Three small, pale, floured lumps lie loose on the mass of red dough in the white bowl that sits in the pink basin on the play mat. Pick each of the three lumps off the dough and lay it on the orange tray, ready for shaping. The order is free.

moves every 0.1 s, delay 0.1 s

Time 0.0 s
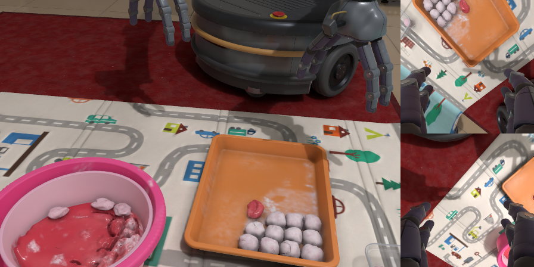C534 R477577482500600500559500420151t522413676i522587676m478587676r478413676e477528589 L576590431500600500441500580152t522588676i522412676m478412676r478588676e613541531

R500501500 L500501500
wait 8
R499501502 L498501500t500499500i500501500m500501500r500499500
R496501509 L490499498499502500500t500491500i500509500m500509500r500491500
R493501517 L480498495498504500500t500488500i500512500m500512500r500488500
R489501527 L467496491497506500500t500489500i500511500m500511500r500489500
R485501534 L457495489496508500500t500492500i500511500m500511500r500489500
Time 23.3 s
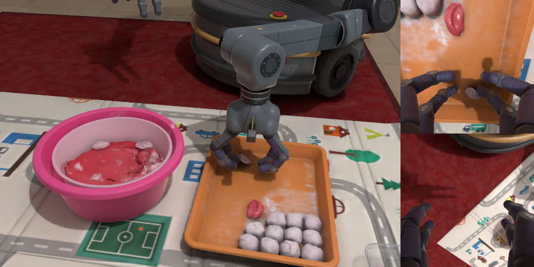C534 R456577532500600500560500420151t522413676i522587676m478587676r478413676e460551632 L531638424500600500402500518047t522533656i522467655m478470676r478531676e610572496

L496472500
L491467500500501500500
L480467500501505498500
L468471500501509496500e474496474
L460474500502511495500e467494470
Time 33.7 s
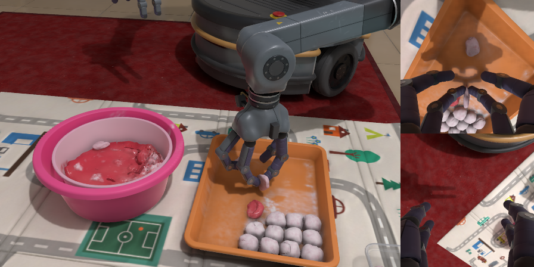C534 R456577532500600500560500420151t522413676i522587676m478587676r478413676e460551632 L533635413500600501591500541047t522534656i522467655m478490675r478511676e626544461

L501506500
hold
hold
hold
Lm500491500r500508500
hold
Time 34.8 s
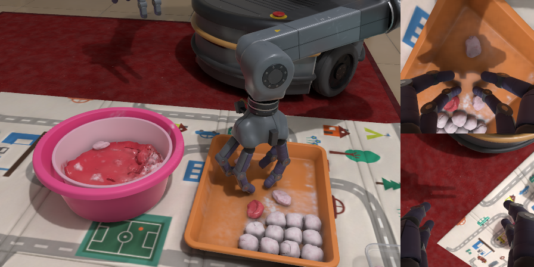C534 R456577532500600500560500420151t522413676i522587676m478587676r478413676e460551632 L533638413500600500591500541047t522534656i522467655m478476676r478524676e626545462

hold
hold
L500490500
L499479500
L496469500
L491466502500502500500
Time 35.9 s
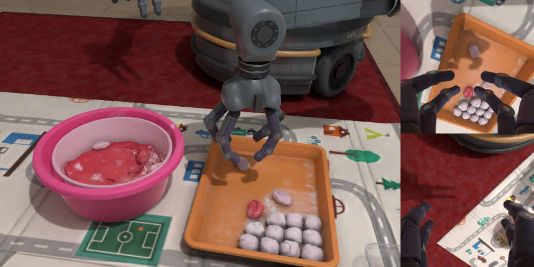C534 R456577532500600500560500420151t522413676i522587676m478587676r478413676e460551632 L525618415498600501599502512047t522534656i522467655m478475676r478525676e625539456

L469480506500530502500
L469481506500530502500
L468483506501530502500
L467486506501530503500
L467489505500530503500
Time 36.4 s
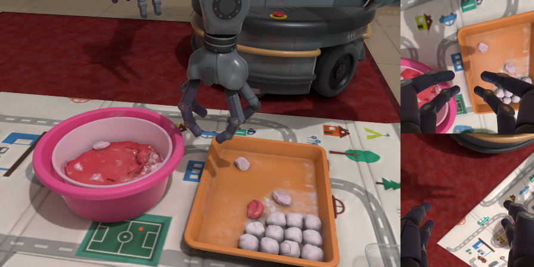C534 R456577532500600500560500420151t522413676i522587676m478587676r478413676e460551632 L508607419496600504589506455047t522534656i522467655m478475676r478525676e613540451

L467492505499531503500
L469495504499531504500
L469498503499530505500
L468500502498530505500
L467502502498530504500
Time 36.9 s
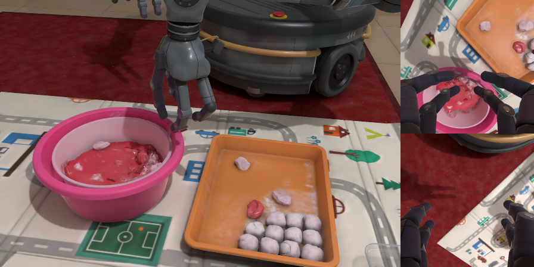C534 R456577532500600500560500420151t522413676i522587676m478587676r478413676e460551632 L490603421492599507549510413047t522534656i522467655m478475676r478525676e598541449

L466502502498530504500
L466502502498530505500
L466502502498530505500
L466503502498530504500
L466503503498530504500
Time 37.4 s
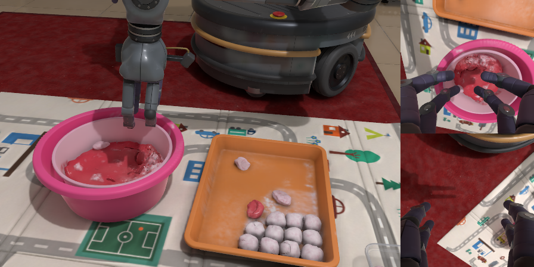C534 R456577532500600500560500420151t522413676i522587676m478587676r478413676e460551632 L471604422489599509493508401047t522534656i522467655m478475676r478525676e582540449

L470503502498529505500
L473503501498528505500
L473506502498524504500
L471509503498519504500
L475511502499515503500
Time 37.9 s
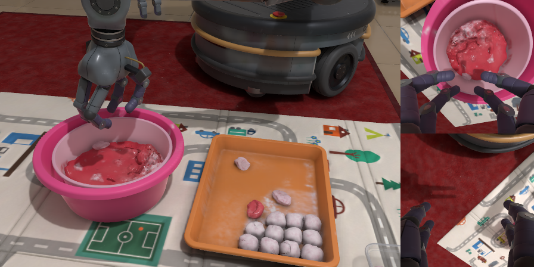C534 R456577532500600500560500420151t522413676i522587676m478587676r478413676e460551632 L454605424488598513442503418047t522534656i522467655m478475676r478525676e565537451

L481510501499512503500
L490507501499507502500
L497503501
hold
hold
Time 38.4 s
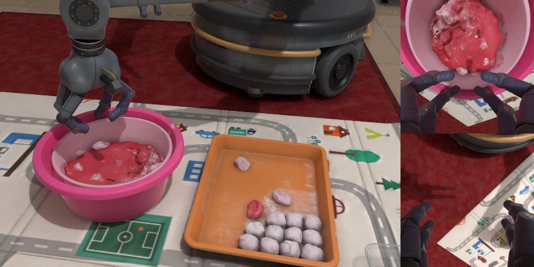C534 R456577532500600500560500420151t522413676i522587676m478587676r478413676e460551632 L446609425487598514428500430047t522534656i522467655m478475676r478525676e555536454

L502510501499503500500
L504519502499506500500
L505527503500508500500
L505529502500509500500
L503530502
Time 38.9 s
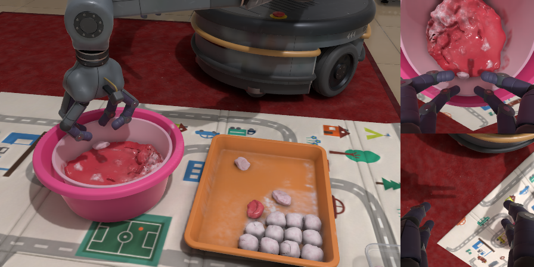C534 R456577532500600500560500420151t522413676i522587676m478587676r478413676e460551632 L447618425488598515422500438047t522534656i522467655m478475676r478525676e554538456

L502527501
L501521500
L500515500
L499512500
L500510500
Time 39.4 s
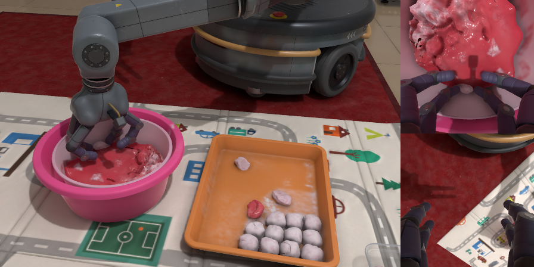C534 R456577532500600500560500420151t522413676i522587676m478587676r478413676e460551632 L448628426489598515420500440047t522534656i522467655m478475676r478525676e552540459

L500508500
hold
hold
hold
hold
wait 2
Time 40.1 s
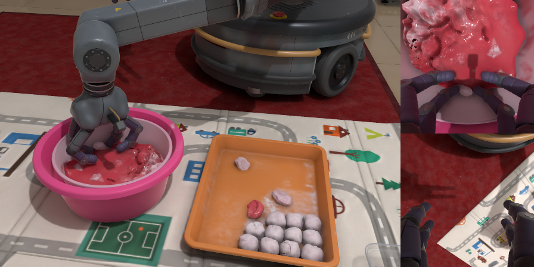C534 R456577532500600500560500420151t522413676i522587676m478587676r478413676e460551632 L448630426488598515420499440047t522534656i522467655m478474676r478524675e551540459

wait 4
Lm500509501r500492502
hold
Lm500510500r500491501
Lm500512498r500488498
Lm500513497r500488497
Lm500513497
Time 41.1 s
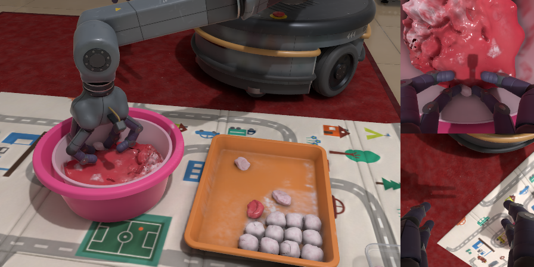C534 R456577532500600500560500420151t522413676i522587676m478587676r478413676e460551632 L448630425488598515420499440047t522533656i522467655m478479678r478518677e551540459

Lm500513497
hold
hold
L501503502
L501500502
L500499502
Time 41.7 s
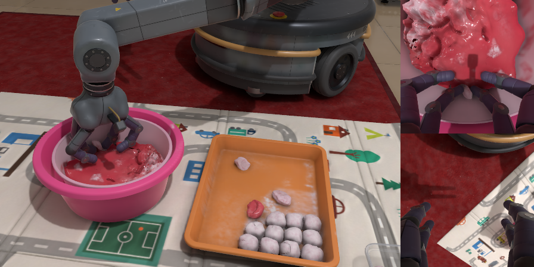C534 R456577532500600500560500420151t522413676i522587676m478587676r478413676e460551632 L448630426488598515420499440047t522533656i522467655m478484677r478516677e552540459

L499496501
L499491500
L500486500r500496499
L500479500
L500473500
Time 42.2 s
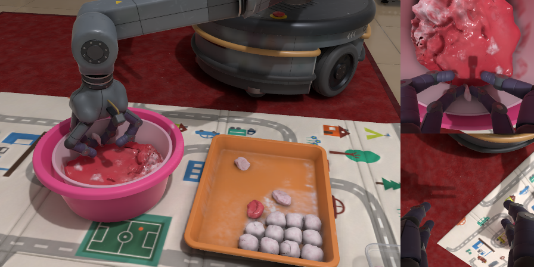C534 R456577532500600500560500420151t522413676i522587676m478587676r478413676e460551632 L448625426489598515420500440047t522533656i522467655m478488676r478511676e553539458

L499468500500501500500
L500468500
L500474500
L500482499
L499492500
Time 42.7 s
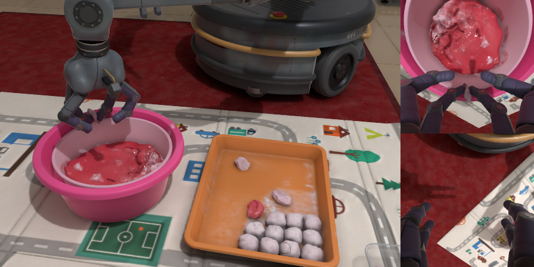C534 R456577532500600500560500420151t522413676i522587676m478587676r478413676e460551632 L448608426488598514420499440047t522533656i522467655m478488676r478511676e557536453

L499498501
hold
hold
L510500500500498500500
L522499499500495499500
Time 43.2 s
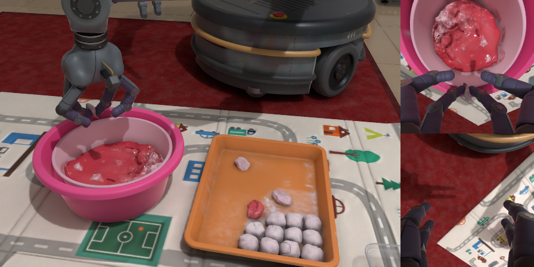C534 R456577532500600500560500420151t522413676i522587676m478587676r478413676e460551632 L448607426488598515420500440047t522533656i522467655m478489676r478511676e557536453

L536498497499492498500e539502487
L546497497499490497500
L552497497499489497500
L554497498500489496500
L554497498500488496500
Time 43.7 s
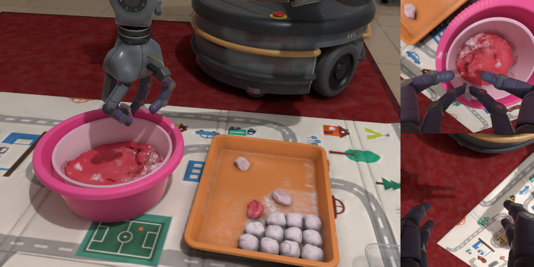C534 R456577532500600500560500420151t522413676i522587676m478587676r478413676e460551633 L471605425490599510432501427047t522533656i522467655m478489676r478511676e579537447

L554498497500488497500
L554502497500489497500
L554507497500489496500
L553512498499488496500
L552516498499488497500
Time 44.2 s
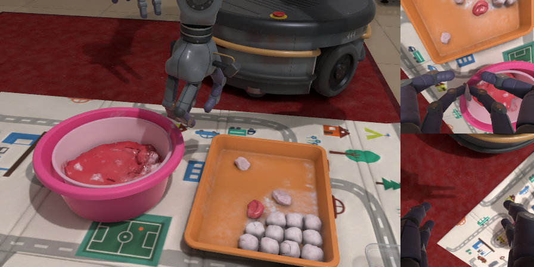C534 R456577532500600500560500420151t522413676i522587676m478587676r478413676e460551633 L500605423494600506450502414047t522534656i522467655m478489676r478511676e607531445

L550520498499489497500
L549523497499490498500
L549524498499490498500
L549524498499489498500
L548524498498489497500
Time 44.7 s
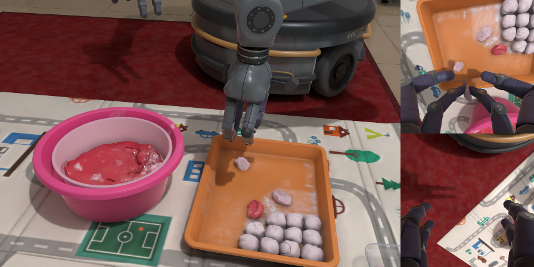C534 R456577532500600500560500420151t522413676i522587676m478587676r478413676e460551633 L528617422497600503469502405047t522534656i522467655m478489676r478511676e628517446

L546524498498490497500
L536526499499492498500
L524527499500495499500
L512528499500498500500
L504527500
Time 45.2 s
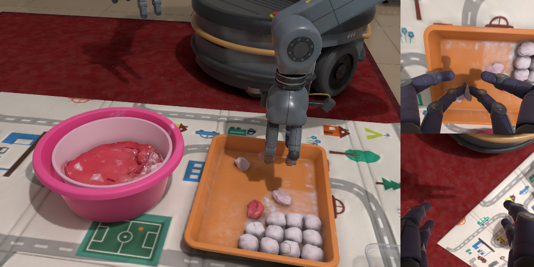C534 R456577532500600500560500420151t522413676i522587676m478587676r478413676e460551633 L547630421500600500483500401047t522534656i522467655m478489676r478511676e635506447

L501522501
L500514500
L500507500
L500503500
hold
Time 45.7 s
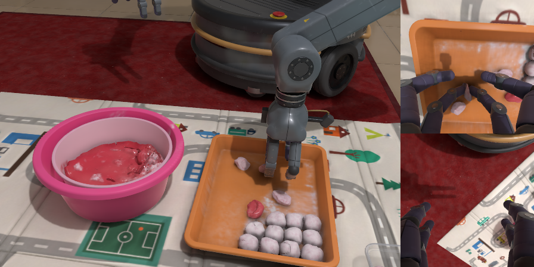C534 R456577532500600500560500420151t522413676i522587676m478587676r478413676e460551633 L548638421500600500483500401047t522534656i522467655m478489676r478510676e634513448

hold
Lm500493499r500508499
hold
Lm500492499r500508499
Lm500490501r500511501
Lm500489501r500512501
Lm500490501
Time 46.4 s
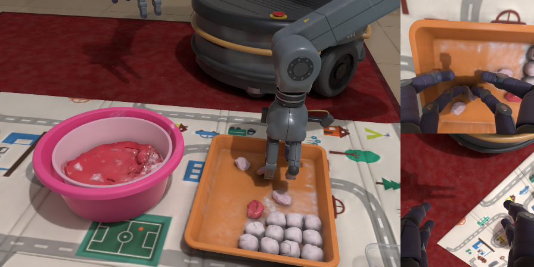C534 R456577532500600500560500420151t522413676i522587676m478587676r478413676e460551633 L548638421500600500483500401047t522534656i522467655m478479675r478522675e634513448

hold
hold
hold
hold
hold
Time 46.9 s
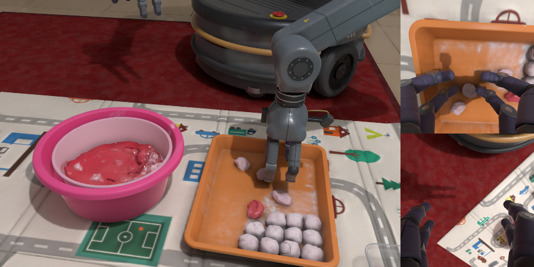C534 R456577532500600500560500420151t522413676i522587676m478587676r478413676e460551633 L548638421500600500483500401047t522533656i522467655m478471676r478529676e634513448

hold
L500491500m500491488r500509488
L499480500m500495480r500504480
L495470501m500496482
L488467504500499500500t500497500i500506498m500498504r500502504
L476469507498499500500t500500501i500500501m500496502r500504502
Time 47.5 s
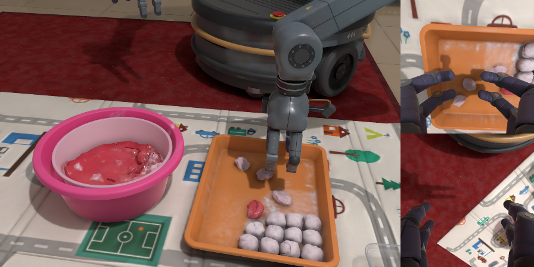C534 R456577532500600500560500420151t522413676i522587676m478587676r478413676e460551633 L547630422500600500483500401047t522533656i522467655m478468659r478532659e635507447

L464476512495499500500t500498503i500505499m500506496r500494496
L456480515494499500500t500493500i500512495m500517486r500483486
L453481515495499500500t500502501i500497501m500499496r500501496
L453481515495500501500t500501498i500495502m500496500r500504500
L453482515494500501500t500505498i500491503m500491502r500509502
